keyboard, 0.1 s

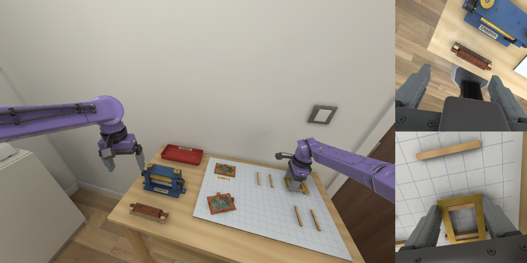R 448 580 456, 0 100 0, 27 0 96, 65. L -249 376 362, 0 100 0, 100 0 6, 94. Base. Camera 1471, 0 54 84, 100 0 0

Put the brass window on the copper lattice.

R> a4 r10 s1 q1 x3
